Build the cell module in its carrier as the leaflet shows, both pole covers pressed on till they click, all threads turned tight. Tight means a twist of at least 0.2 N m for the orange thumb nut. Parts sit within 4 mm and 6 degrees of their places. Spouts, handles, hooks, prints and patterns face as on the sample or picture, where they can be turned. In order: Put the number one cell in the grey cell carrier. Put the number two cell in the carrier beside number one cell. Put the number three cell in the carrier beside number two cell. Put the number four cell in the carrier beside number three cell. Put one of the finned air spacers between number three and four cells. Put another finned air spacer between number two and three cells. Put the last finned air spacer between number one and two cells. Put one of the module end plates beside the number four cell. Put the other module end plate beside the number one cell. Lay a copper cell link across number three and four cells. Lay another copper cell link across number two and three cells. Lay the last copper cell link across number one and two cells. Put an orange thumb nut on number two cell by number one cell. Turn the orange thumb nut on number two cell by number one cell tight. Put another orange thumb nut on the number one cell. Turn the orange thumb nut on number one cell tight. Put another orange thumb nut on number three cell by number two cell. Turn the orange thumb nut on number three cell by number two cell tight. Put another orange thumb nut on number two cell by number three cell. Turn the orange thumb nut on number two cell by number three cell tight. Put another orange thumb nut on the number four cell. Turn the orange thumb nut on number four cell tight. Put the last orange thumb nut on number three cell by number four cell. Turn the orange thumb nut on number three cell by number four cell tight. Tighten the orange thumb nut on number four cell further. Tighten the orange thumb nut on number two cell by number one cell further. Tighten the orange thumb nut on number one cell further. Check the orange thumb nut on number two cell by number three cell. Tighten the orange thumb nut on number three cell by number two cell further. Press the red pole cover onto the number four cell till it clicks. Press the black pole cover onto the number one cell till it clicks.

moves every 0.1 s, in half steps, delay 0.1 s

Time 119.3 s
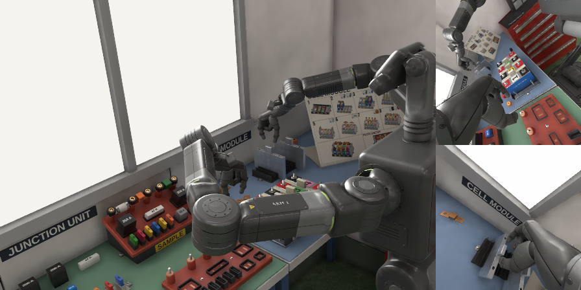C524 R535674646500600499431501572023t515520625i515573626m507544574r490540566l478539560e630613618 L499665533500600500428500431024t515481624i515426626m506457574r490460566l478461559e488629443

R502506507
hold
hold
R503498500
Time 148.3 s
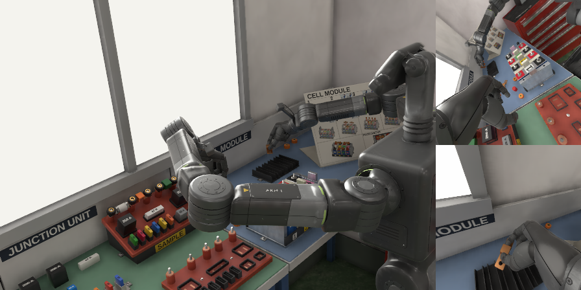C524 R538690664443582495491500600009t515530624i516562625m507545562r490543556l478541551e643639623 L485664548500600500428500431024t515481624i515426626m506457574r490460566l478461559e485626460

R497482462499460501500
R495480461500458500500
R496482459500458500500
R498484458500458500500
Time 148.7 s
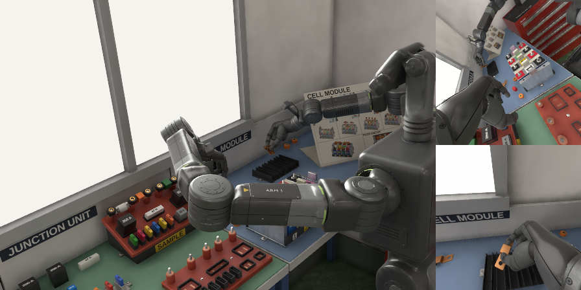C524 R537687656446581479463500593009t515530624i516562625m507545562r490543556l478541551e648637623 L485664548500600500428500431024t515481624i515426626m506457574r490460566l478461559e485626460

R499484459500460500500
R499484459500460500500
R498486458499458501500
R499488456500458500500
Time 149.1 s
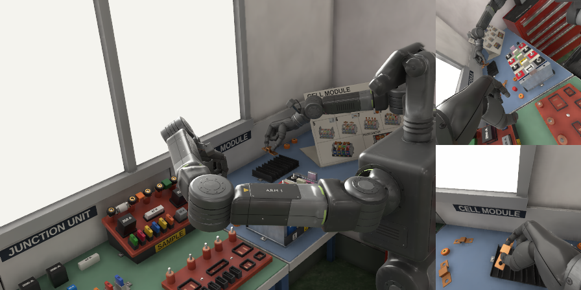C524 R536684647454581465439500579009t515530624i516562625m507545562r490543556l478541551e649637623 L485664548500600500428500431024t515481624i515426626m506457574r490460566l478461559e485626460

R499488456500458500500
R499486453500458500500e487512499
R499488453500458500500
R499488453500458500500
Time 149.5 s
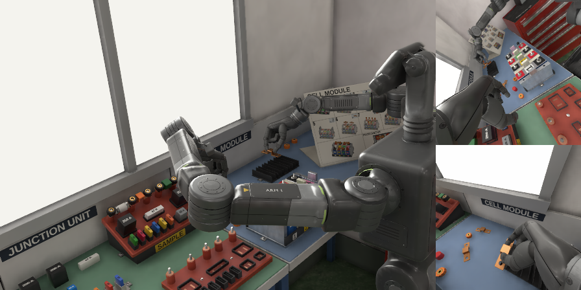C524 R536682638466581453419500559009t515530624i516562625m507545562r490543556l478541551e648640623 L485664548500600500428500431024t515481624i515426626m506457574r490460566l478461559e485626460

R500490455500460500500
R500488455500460500500
R502488453500458500500
R502490453500458500500
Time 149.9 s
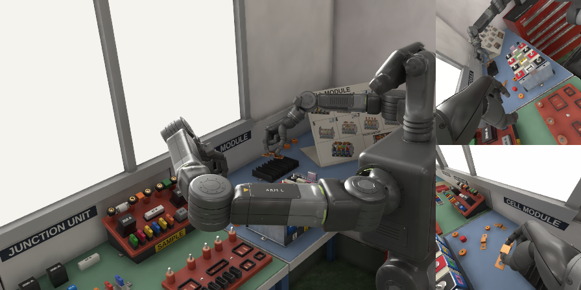C524 R537680629481581445406500534009t515530624i516562625m507545562r490543556l478541551e644642623 L485664548500600500428500431024t515481624i515426626m506457574r490460566l478461559e485626460

R502492453499460501500
R503490452499460501500
R503492452500460500500e460496496
R503492452500460500500t503512497
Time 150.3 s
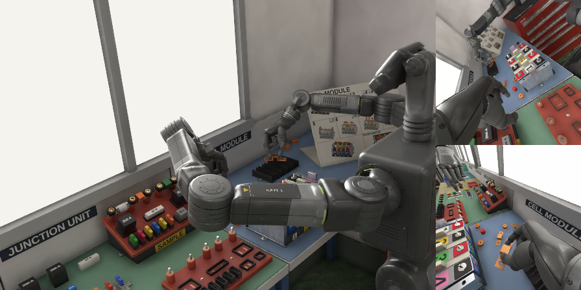C524 R537678619496581441400500506009t515530624i516562625m507545562r490543556l478541551e638645622 L485664548500600500428500431024t515481624i515426626m506457574r490460566l478461559e485626460

R505492453500460500500
R506492452500458500500
R507494450500460500500
R507494450500460500500
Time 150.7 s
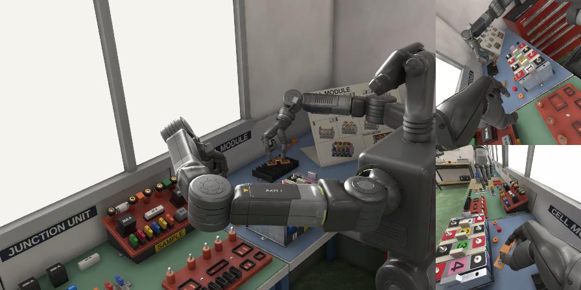C524 R539677610513581443403500477009t517530624i516562625m507545562r490543556l478541551e630644621 L485664548500600500428500431024t515481624i515426626m506457574r490460566l478461559e485626460

R509494451500460500500
R509494451500458500500
R512496451500460500500
R513498450500460500500e461494486
